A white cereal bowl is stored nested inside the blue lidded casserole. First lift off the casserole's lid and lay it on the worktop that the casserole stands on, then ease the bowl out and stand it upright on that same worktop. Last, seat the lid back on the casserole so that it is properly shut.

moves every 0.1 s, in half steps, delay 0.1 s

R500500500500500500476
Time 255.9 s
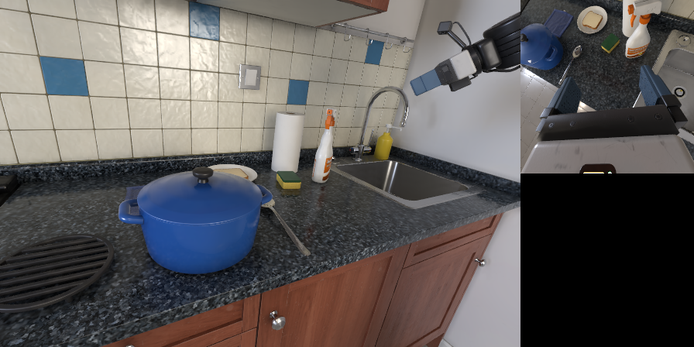C521 R599497417429557541550500587094e692413262

R483504494
R459508484499496497500
R433512473499494497500
R415514464499492497500
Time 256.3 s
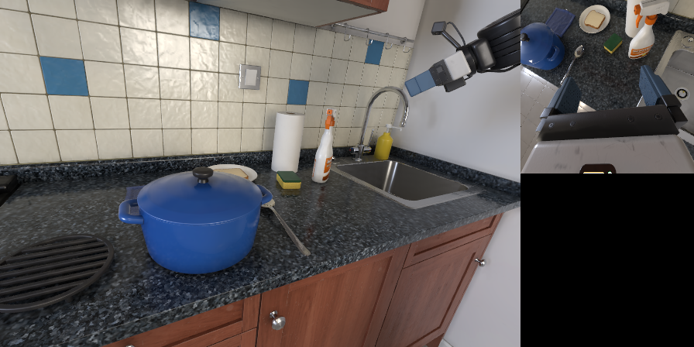C521 R588499413429558539548500588073e692413264

R403516460498490495500
R400518459498488495500
R400518459498488495500
R400518459498488495500
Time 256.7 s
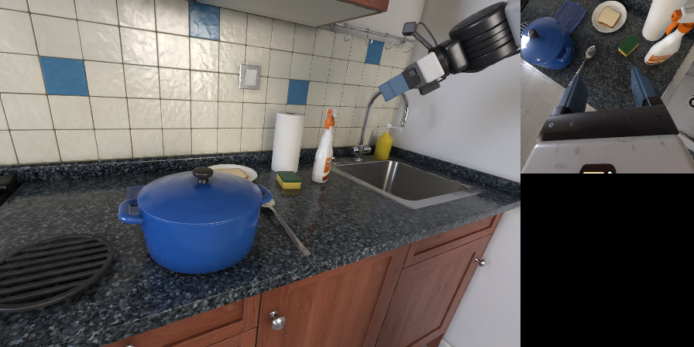C521 R567502405429562533540498591070e690412271

R399518460498488495500
R400518459498488495500
R400518459496486494500
R400518459496486494500
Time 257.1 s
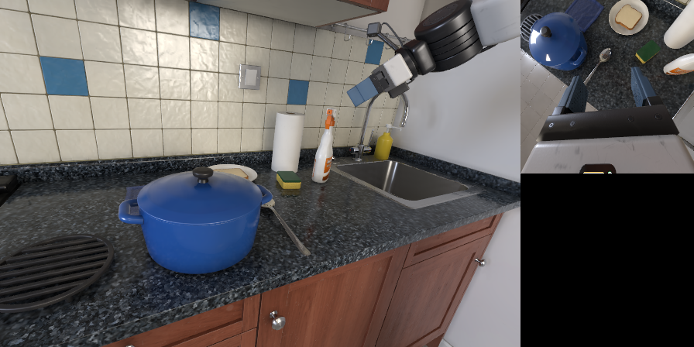C521 R546506396429566525532498595070e683412279

R400518459498486495500
R400518459498488495500
R402518460496488494500
R402520460496486494500
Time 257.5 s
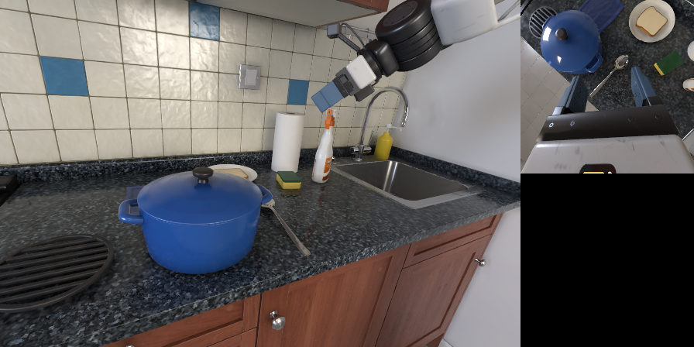C521 R528510388430569518524499597070e673413287

R402518460498486495500
R402522460498488495500
R402524460498488495500
R402526460498488495500
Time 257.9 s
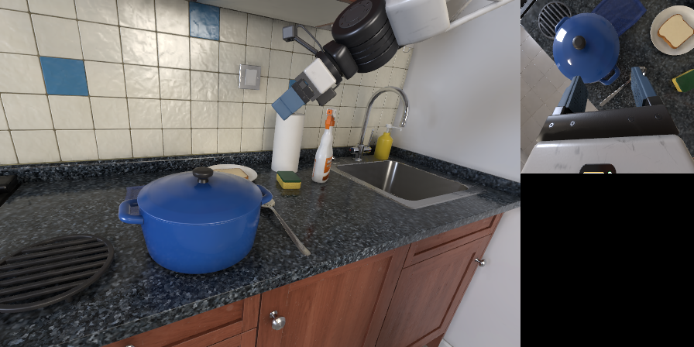C521 R506514380432573511515499599070e659415294

R403528460498488495500
R403532460498490495500
R409536463497492496500
R416536467499492497500
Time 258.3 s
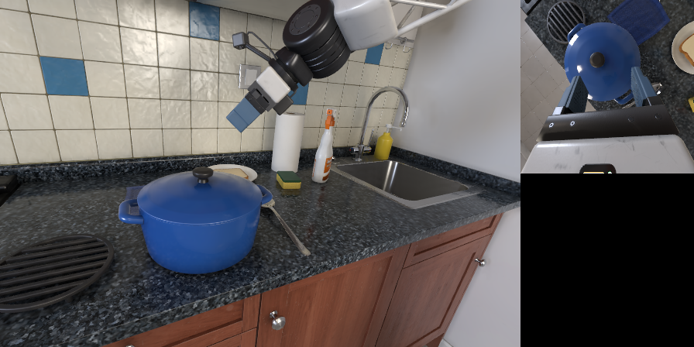C521 R486521371435575505508500600070e644419300

R433532473499494497500
R450526479
R468520488
R481514493
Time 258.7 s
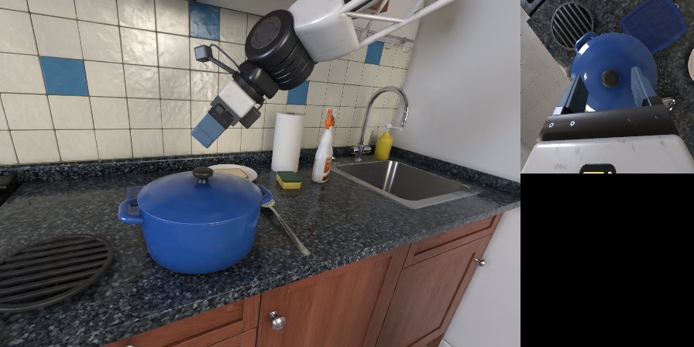C521 R474527366436576503505500600070e634422302

R491510496
R495504497
hold
hold
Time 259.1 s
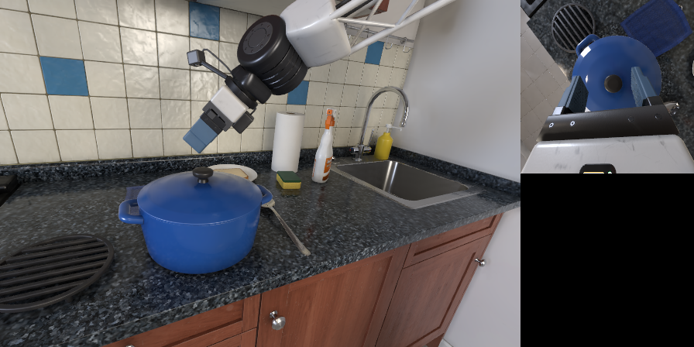C521 R473528366435576503505500600070e632423303

R499504502
R496524503
R494544504
R493554505
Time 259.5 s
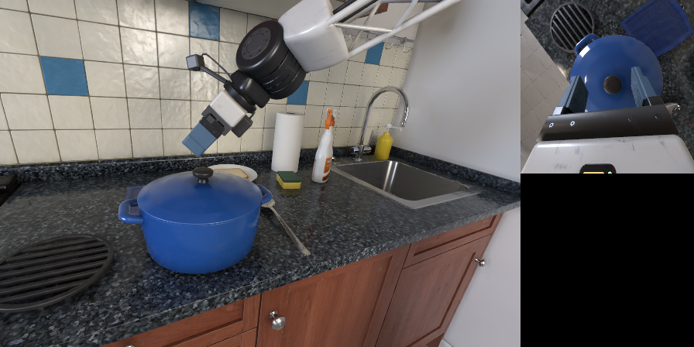C521 R472534366435576503505500600070e630424304

R494554504
R495550502
R497540501
R500526500
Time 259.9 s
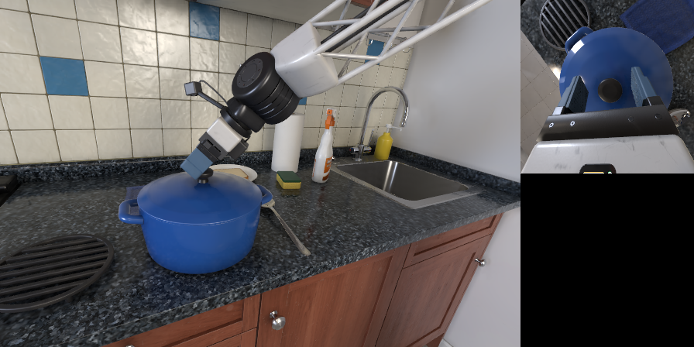C521 R471544367435576503505500600070e625426306

R500516500
R500508500
hold
hold
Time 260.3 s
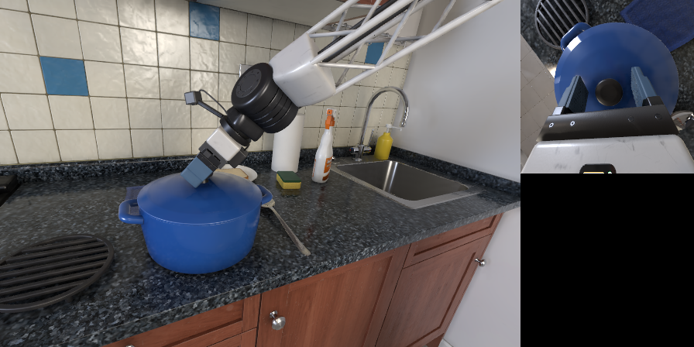C521 R471545367435576503505500600070e624427306

hold
R500500500500500500460
R500500500500500500460
R500500500500500500460
R500500500500500500460
R500500500500500500460
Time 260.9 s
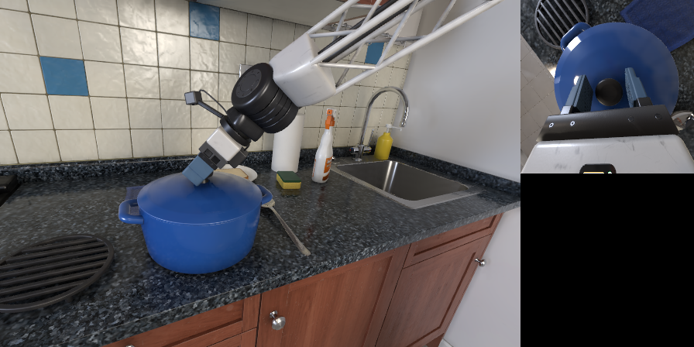C521 R471545367435576503505500600041e624427306

R500500500500500500460
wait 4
R502476501
R511454505
R539440520501504503500
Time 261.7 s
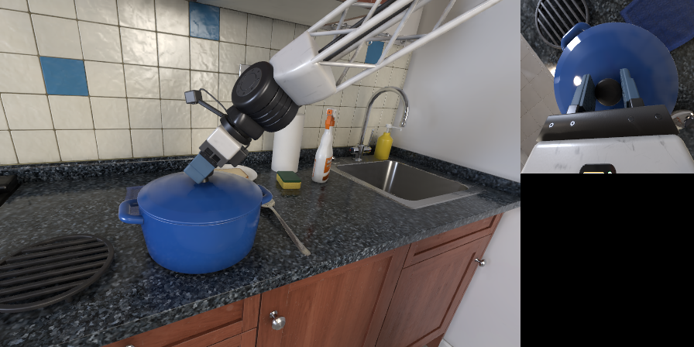C521 R473540368435576503505500600041e626426306

R572448534500508500500
R594464545500510500500
R600480550500510500500
R602492551500512500500
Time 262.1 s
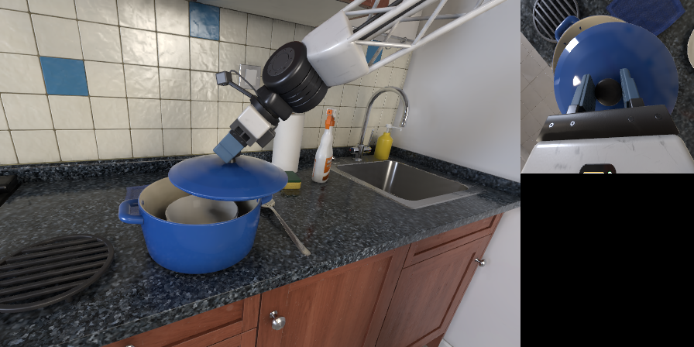C521 R492535377436576508513500599041e640421303

R602494551500512500500
R605494550500512500500
R605494550500514500500
R605500550500514500500
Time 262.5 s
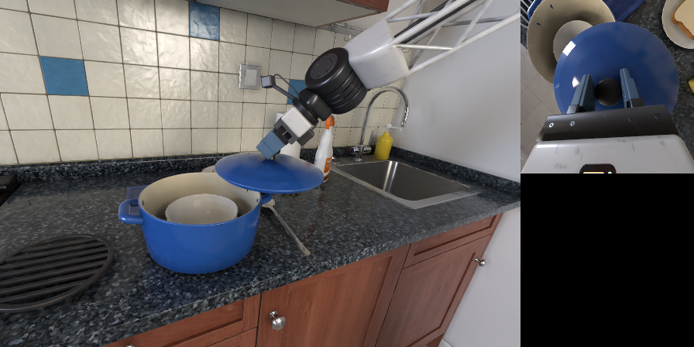C521 R514536388437576514522500598040e652418301

R602506551500514500500
R600512550500514500500
R601522548500512500500
R597534547500512500500
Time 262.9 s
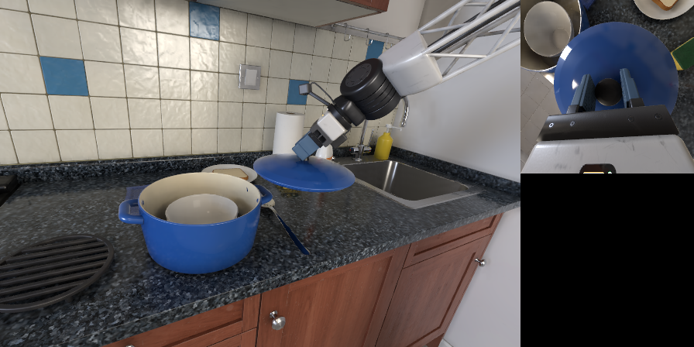C521 R535540399438576520531500595040e661417299

R590548543500514500500
R577564539500512500500e501506521
R563580530500510500500
R544586520500510500500
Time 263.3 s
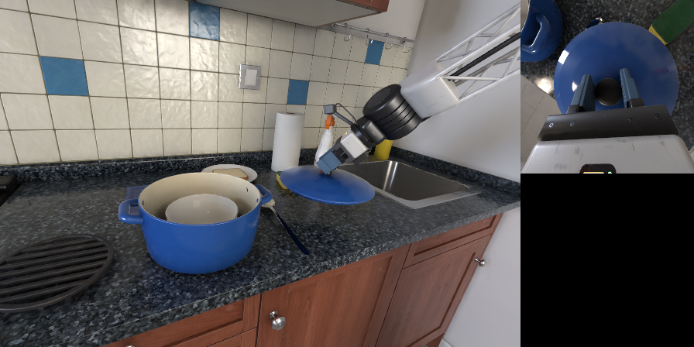C521 R550556406440576525539500592041e662419303

R528582512500508500500
R513562504
R506540501500502500500
R503526499
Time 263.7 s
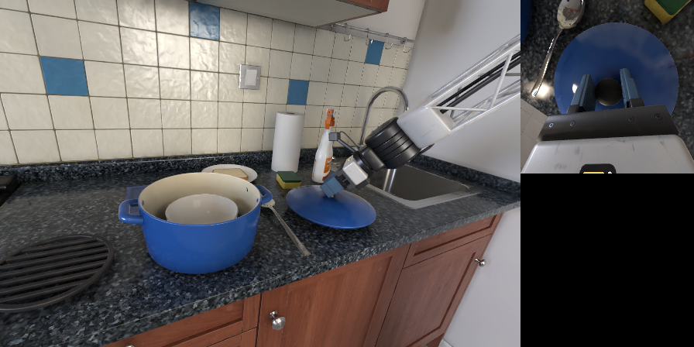C521 R552568407441576527541500591041e658424308

R501516498
R501508498
R501504498
hold
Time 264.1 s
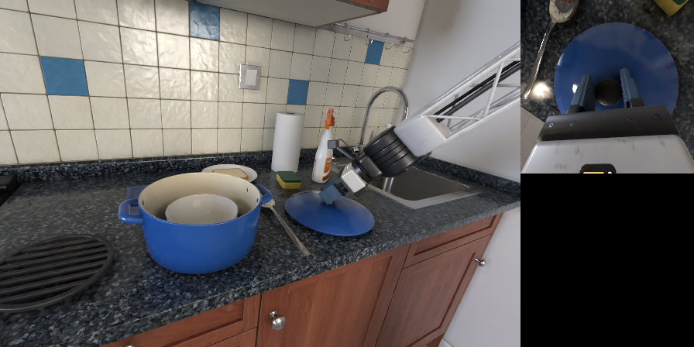C521 R552572407441576527541500591041e657426309

hold
R500502500500500500513
hold
hold
hold
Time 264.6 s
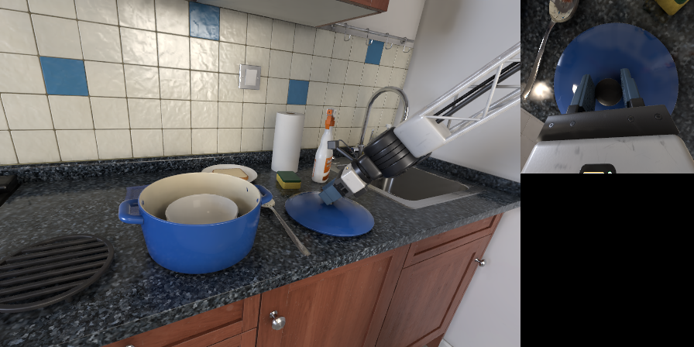C521 R552572407441576527541500591054e657426309

hold
hold
hold
R498468499
R494434495499496497500
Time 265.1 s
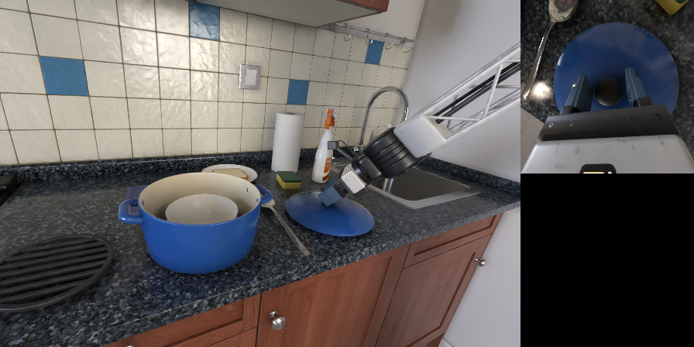C521 R552567407441576527541500591054e657425308

R484414487502488492500
R475418478503480486500
R462424468503476481500
R447436458505472478500
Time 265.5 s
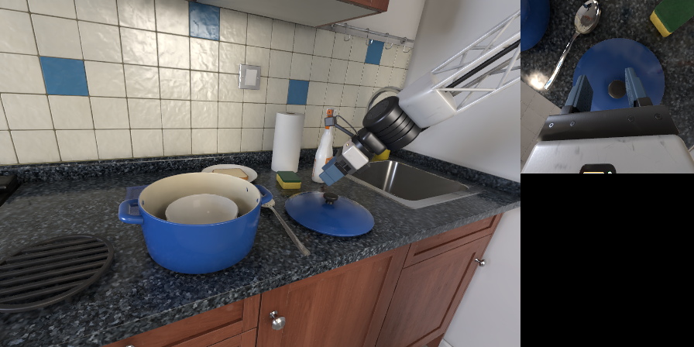C521 R547552403445581521530495595054e660417303

R437452448505468478500
R431468445503468477500
R430480443503468477500
R429490444505468478500
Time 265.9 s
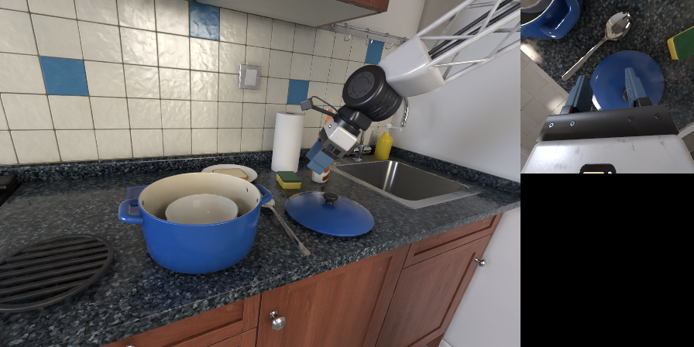C521 R531544390457590511503489599054e656416301

R432496444505468478500
R431502445503470477500
R431502445502470479500
R432502444504468479500
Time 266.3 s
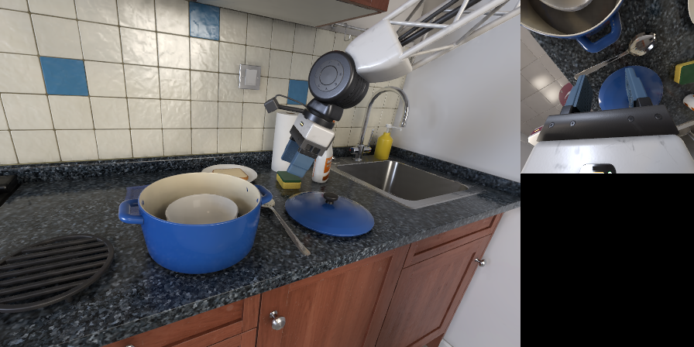C521 R516544378471595506478488597054e646418302

R430500443505468478500
R428502444505470478500
R425502440503470477500
R422504436503468477500
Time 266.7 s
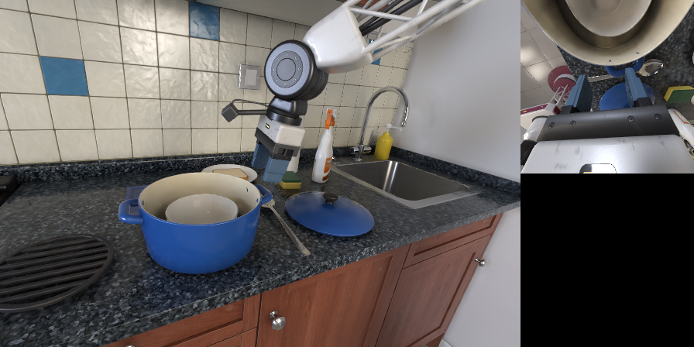C521 R503544367484599504458490590054e634421303

R423508439504470479500
R426514443502474483500
R442522455501484489500
R462530472500494496500
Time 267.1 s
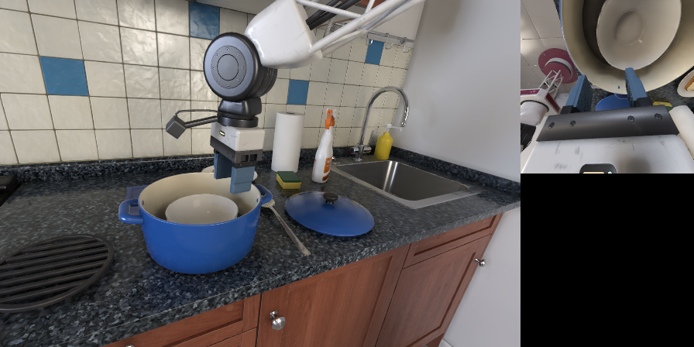C521 R487548355497600504441495580054e620427302

R480526486
R492520494500500500500
R500508500
hold
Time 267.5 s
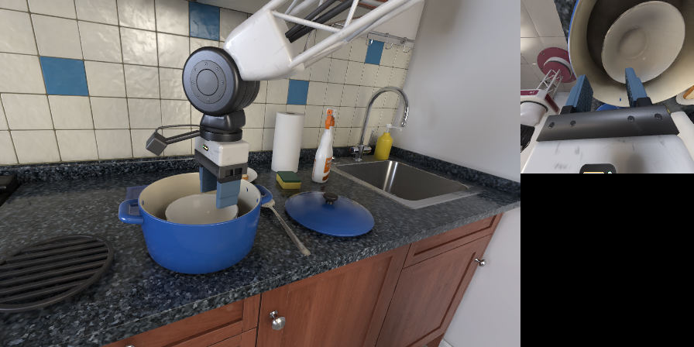C521 R485551353497600504440495580054e616428303

hold
R500500500
R500500500500500500483
R500516500
R502542501
